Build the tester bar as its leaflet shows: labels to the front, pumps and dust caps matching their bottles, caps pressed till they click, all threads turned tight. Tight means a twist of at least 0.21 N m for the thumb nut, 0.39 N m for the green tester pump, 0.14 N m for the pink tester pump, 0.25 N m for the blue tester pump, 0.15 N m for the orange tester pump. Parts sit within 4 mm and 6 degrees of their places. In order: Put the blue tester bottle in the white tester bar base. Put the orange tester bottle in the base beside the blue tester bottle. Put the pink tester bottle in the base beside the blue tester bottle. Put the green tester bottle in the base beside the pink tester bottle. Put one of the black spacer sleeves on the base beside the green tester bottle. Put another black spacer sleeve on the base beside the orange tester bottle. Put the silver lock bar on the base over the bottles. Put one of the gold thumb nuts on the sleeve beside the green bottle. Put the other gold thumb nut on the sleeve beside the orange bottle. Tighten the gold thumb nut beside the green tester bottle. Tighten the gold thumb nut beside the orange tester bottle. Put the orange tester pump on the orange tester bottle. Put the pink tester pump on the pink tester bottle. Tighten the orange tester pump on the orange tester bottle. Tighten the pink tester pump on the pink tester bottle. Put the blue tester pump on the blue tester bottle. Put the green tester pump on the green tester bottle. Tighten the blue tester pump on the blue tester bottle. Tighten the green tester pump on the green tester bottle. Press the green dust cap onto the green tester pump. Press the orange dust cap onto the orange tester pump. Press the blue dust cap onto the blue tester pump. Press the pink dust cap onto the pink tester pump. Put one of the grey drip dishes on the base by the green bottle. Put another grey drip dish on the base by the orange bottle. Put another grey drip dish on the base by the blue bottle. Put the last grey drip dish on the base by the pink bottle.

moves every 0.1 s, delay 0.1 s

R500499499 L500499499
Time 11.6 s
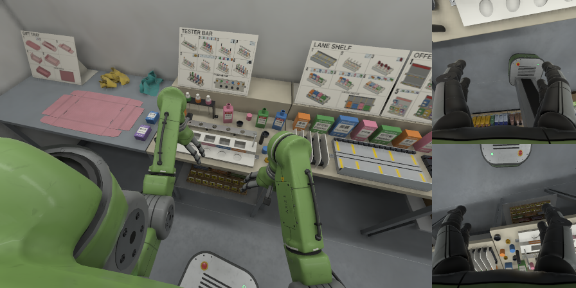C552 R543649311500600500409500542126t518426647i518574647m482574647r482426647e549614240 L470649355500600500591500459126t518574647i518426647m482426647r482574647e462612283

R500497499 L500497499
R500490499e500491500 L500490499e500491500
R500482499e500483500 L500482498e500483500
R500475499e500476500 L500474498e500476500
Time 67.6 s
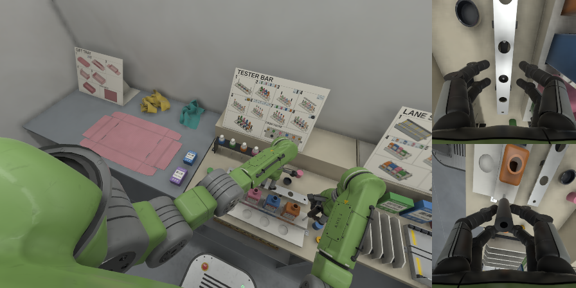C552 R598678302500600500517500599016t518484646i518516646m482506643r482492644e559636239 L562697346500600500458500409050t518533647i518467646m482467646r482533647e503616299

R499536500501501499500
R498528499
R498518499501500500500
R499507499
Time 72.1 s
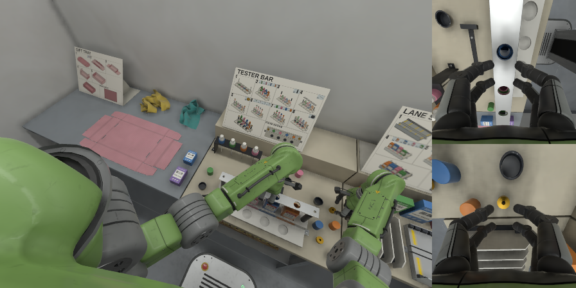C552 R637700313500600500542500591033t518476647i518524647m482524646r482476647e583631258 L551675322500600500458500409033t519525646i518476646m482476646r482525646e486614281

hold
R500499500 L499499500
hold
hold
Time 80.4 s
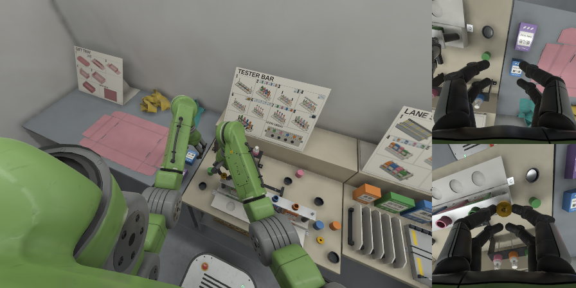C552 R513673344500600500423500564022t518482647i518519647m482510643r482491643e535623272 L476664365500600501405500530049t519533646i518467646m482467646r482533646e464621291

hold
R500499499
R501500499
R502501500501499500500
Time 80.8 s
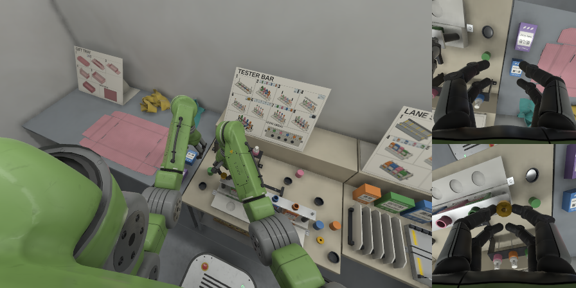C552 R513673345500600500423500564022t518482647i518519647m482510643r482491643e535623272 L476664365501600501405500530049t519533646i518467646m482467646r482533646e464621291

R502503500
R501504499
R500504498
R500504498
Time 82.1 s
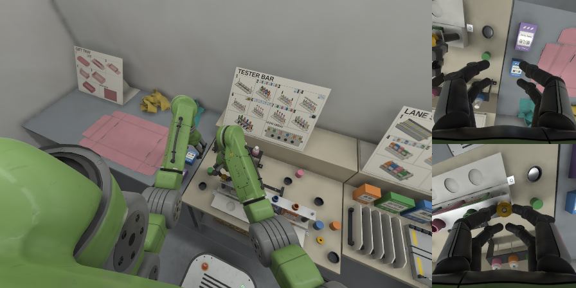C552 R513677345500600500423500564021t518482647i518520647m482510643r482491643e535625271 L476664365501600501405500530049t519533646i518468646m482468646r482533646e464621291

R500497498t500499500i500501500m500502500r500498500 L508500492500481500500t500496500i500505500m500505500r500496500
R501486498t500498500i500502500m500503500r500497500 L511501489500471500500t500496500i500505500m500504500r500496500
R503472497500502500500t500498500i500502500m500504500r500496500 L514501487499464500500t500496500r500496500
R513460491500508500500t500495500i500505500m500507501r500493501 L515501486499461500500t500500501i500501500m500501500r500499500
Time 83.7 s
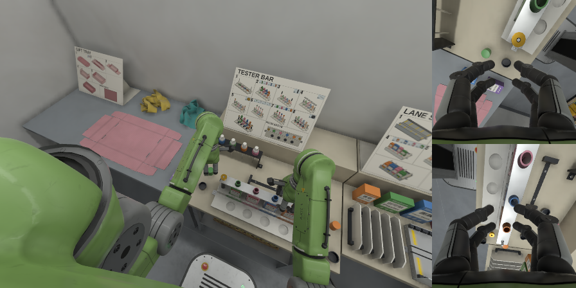C552 R567667310499600501527499596034t518475647i518525647m482524647r482476647e553632239 L497667348500600501509501400032t519524647i518476646m482476646r482524646e466617278

R555510463500534499500e502501489 L514501487499461500500e501500496
R555511463500534499500e501501490 L514503487500460500500e501502496
R554512464500534498500e501500493 L515504487500460500500e500501495
R551519466499532498500e501497492 L514510487500461499500
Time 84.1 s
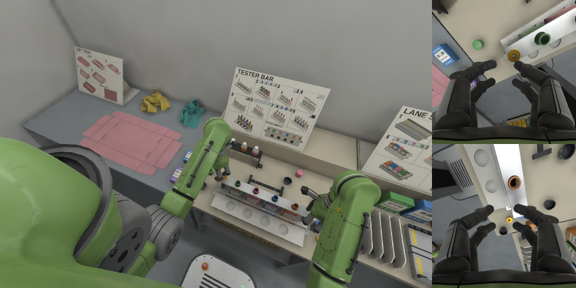C552 R589671295499600501569500572034t518475647i518525647m482524647r482476647e554634231 L503668342500600500562500422032t519524647i518476646m482476646r482524646e466618276

R547529469499529499500e502502495 L513515488500463499500
R534543477500521499500 L509520491500473499500
R520553486500513499500 L505521495500484500500
R509548494500506498500 L502513498500493500500
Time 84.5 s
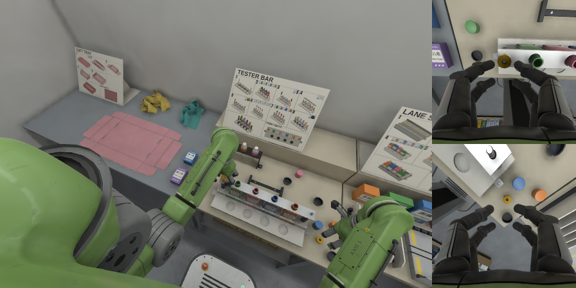C552 R608684283499600500592501540034t518475647i518525647m482524647r482476647e555636229 L508675338500600501592500461032t519524647i518476646m482476646r482524646e466619274

R503537497
R500522499
R499509499
R499502499
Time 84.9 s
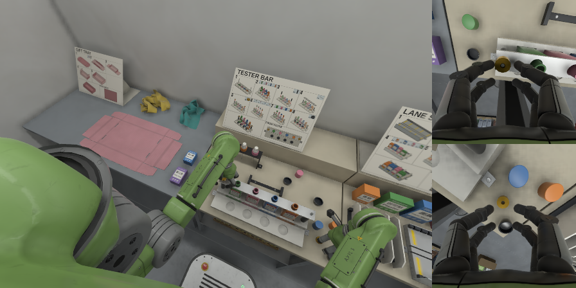C552 R610700281500600500594500535034t518475647i518525647m482524647r482476647e554641228 L508678337500600500595500467032t519524647i518476646m482476646r482524646e465620273

hold
hold
hold
hold
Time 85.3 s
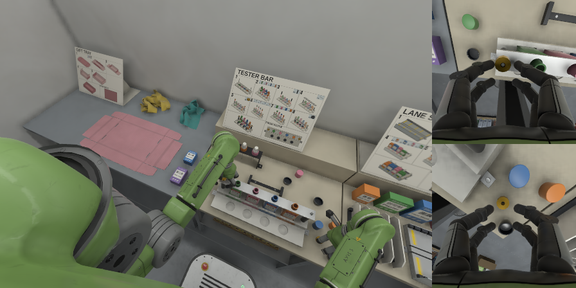C552 R610700281500600500594500535034t518475647i518525647m482524647r482476647e554641228 L509678338500600501594500467032t519524647i518476646m482476646r482524646e466620273

hold
R498500500
L498500500
hold
hold
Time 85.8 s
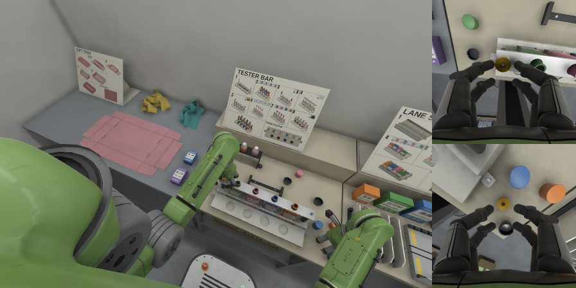C552 R610701281500600500594500535034t518475647i518525647m482524647r482476647e554641228 L508678338500600501594500467032t519524647i518476646m482476646r482524646e466620273

L500499499
R500500499
R499507498
R499514497
R499519497500501501500
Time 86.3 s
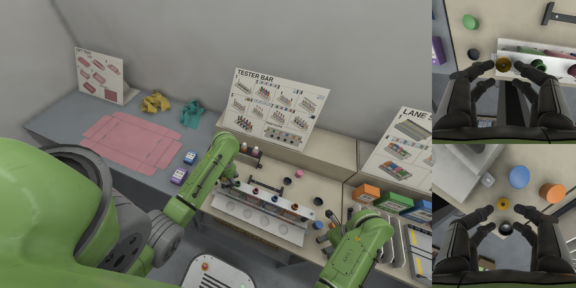C552 R610702281500600500594500535034t518475647i518525647m482524647r482476647e554641228 L508678338500600501594500467032t519524647i518476646m482476646r482524646e466620273

R499519498
R499513499
R499506499
R500502499
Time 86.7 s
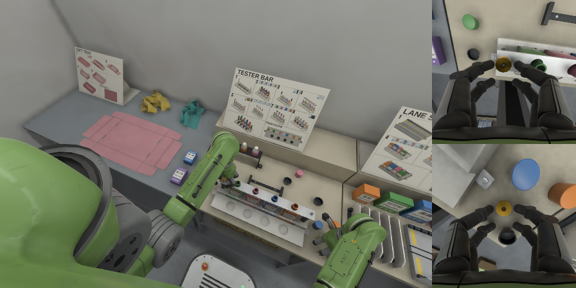C552 R610709281499600500594501534034t518475647i518525647m482524647r482476647e554642228 L508678338500600501594500467032t519524647i518476646m482476646r482524646e466620273

hold
hold
Rt500503500i500497500m500497500r500503500
Rt500506500i500495500m500495500r500506500
Ri500495500m500495500
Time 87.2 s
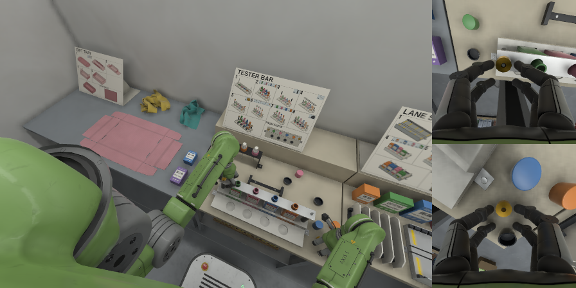C552 R610710281500600500594500534033t518476647i518525647m482524647r482476647e554643228 L508678338500600501594500467032t519524647i518476646m482476646r482524646e466620273

Rt500506500i500495500m500495500r500506500
Rt500502500i500495500m500495500r500505500
Rt500502499i500497499m500498499r500503499
Rt500506497i500491497m500494497r500506497
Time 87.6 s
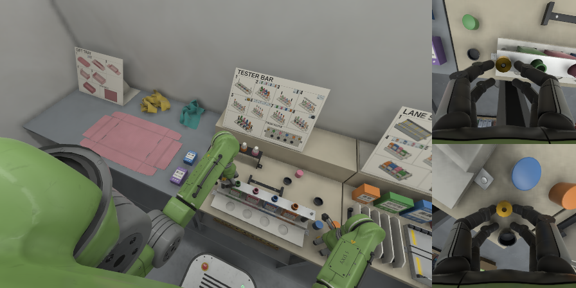C552 R610710281500600500594500534023t518481647i518521647m482518647r482483647e554643228 L508678338500600501594500467032t519524647i518476646m482476646r482524646e466620273

Rt500508497i500489496m500492497r500508497
R500497500r500507497
R500486500
R500473500500497500500i500489496
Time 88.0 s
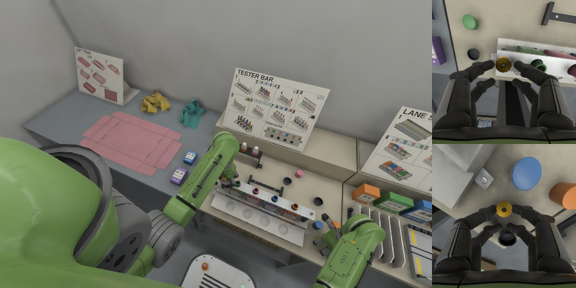C552 R610709281499600500594501534022t518482646i518520647m482511644r482490644e554643228 L508678338500600500594500467032t519524647i518476646m482476646r482524646e466620273

R500462503500488500500r500501500
R502458507500477500500
R503466510500468500500
R504478512500463500500
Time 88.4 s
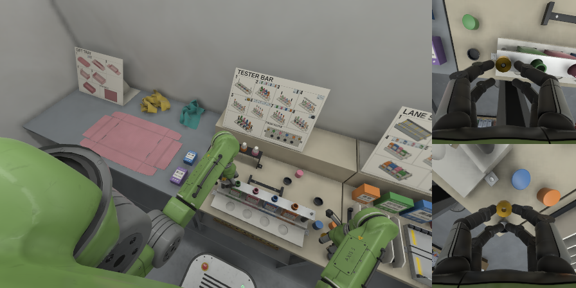C552 R610696282500600500587500549021t518482647i518519646m482509644r482492643e555640229 L508678338500600501594500467032t519524647i518476646m482476646r482524646e466620273

R504489512500460500500
R505494512500460500500
R504497512500460500500
R504499512500460500500
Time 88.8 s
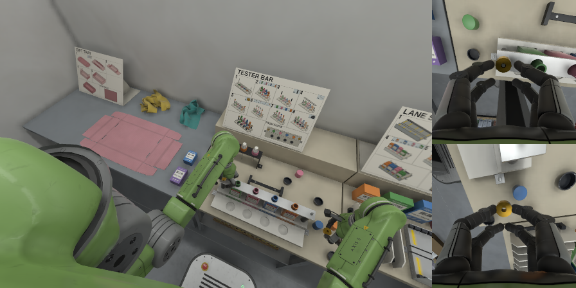C552 R612690287500600500548500588021t518482647i518519646m482509644r482492643e559637233 L508678338500600500594500467032t519524647i518476646m482476646r482524646e466620273

R504499512500460500500
R504499511501461500500
R504499511501461500500
R503499512501460499500
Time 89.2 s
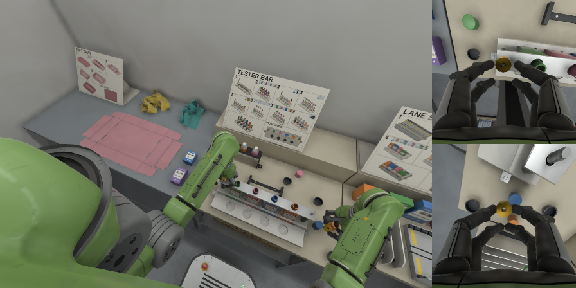C552 R614690292499600500492500600021t518482647i518519646m482509644r482492643e562635237 L508678338500600501594500467032t519524647i518476646m482476646r482524646e466620273

R503498511500460499500
R502497510500460500500
R500496509500460500500
R499495508501461500500
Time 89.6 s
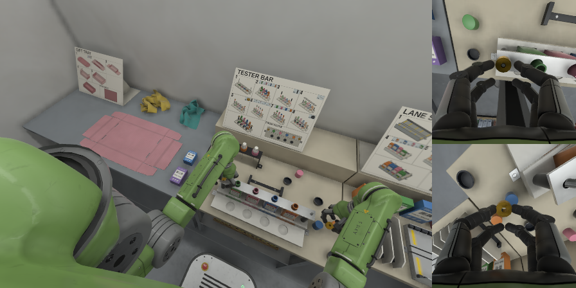C552 R616689297500600500439500579021t518482647i518519646m482509644r482492643e565633240 L508678338500600501594500467032t519524647i518476646m482476646r482524646e465620273

R497494506501461500500
R495493505501460500500
R493492504500460499500e499490502 Le500501501
R492490503500460499500
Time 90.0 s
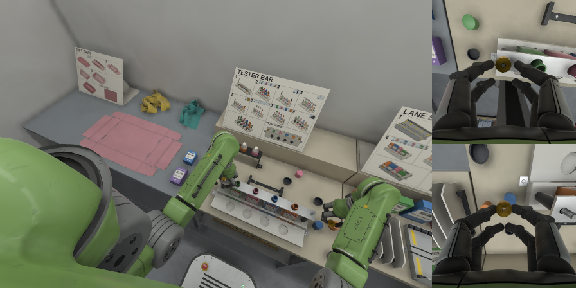C552 R615687300500600500406500533021t518482647i518519646m482509644r482492643e565630242 L508678338500600501594500467032t519524647i518476646m482476646r482524646e465620273

R491488501500460500500
R489488500500460500500
R488487499500460500500
R487486498500460500500
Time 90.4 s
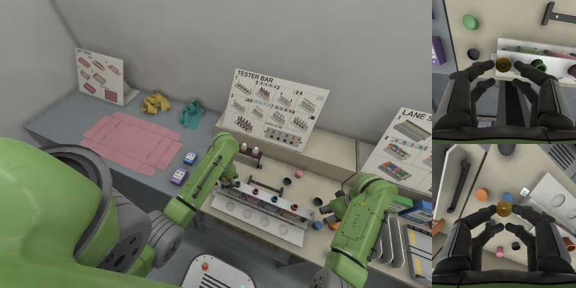C552 R612684301500600500403500476021t518482647i518519646m482509644r482492643e563628241 L508679338500600500594500467032t519524647i518476646m482476646r482524646e465621273

R486485498500461500500
R486485498500460500500
R486486498500460500500
R486486498500460501500
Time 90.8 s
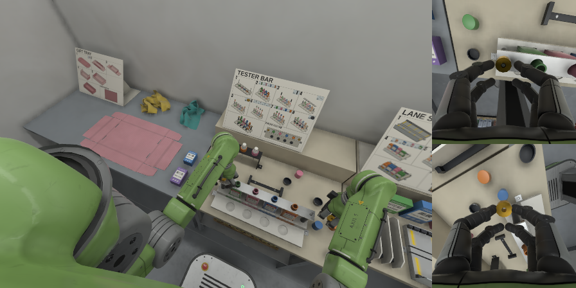C552 R606678301501600500432501427021t518482647i518519646m482509644r482492643e561624239 L508679338500600500594500467032t519524647i518476646m482476646r482524646e466621273

R486486498500460501500
R487485498500460500500
R487486498500460500500
R486486498500460500500e496497497
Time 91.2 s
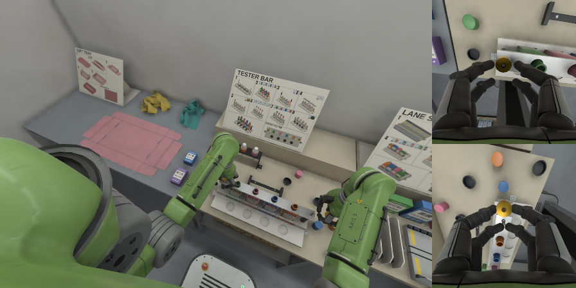C552 R601673301500600501483501401021t518482647i518519646m482509644r482492643e558620237 L508679338500600500594500467032t519524647i518476646m482476646r482524646e466621273

R486488497500460500500e496502497
R486490497500461500500e496502497
R486495498500460500500e496500497
R487502498499462500500e496501496
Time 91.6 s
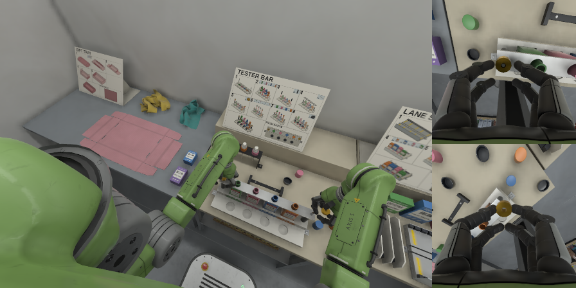C552 R595666300500600501539500408021t518482647i518519646m482509644r482492643e556618235 L508678338500600501594500467032t519524647i518476646m482476646r482524646e466621273

R490513498500470500500
R493521498500480500500
R496518499500490500500
R499508499
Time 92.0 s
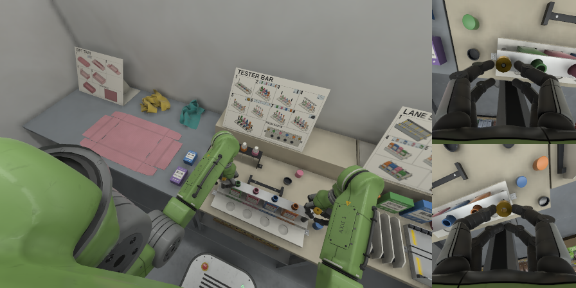C552 R591671300500600500575500434021t518482647i518519646m482509644r482492643e555620233 L508678338500600500594500467032t519524647i518476646m482476646r482524646e466621273

hold
R499500499
hold
hold
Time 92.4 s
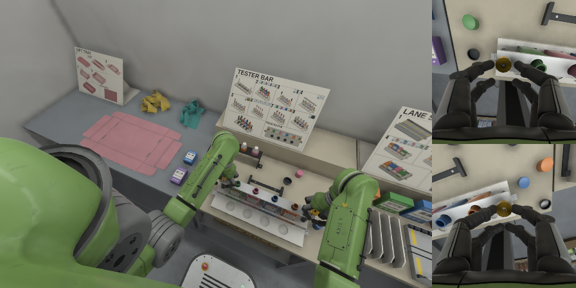C552 R591674300500600500576500436021t518482647i518519646m482509644r482492643e554621232 L508678338500600500594500467032t519524647i518476646m482476646r482524646e466621273

hold
R500501499
R500504499500499500500
R500505499
R499505499
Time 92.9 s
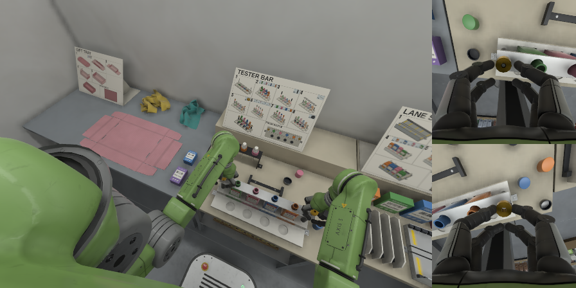C552 R591675300500600500577500436021t518482647i518519646m482509644r482492643e554621232 L508678338500600500594500467032t519524647i518476646m482476646r482524646e466621273

R499505499
R499505500
R500505500
R500504499
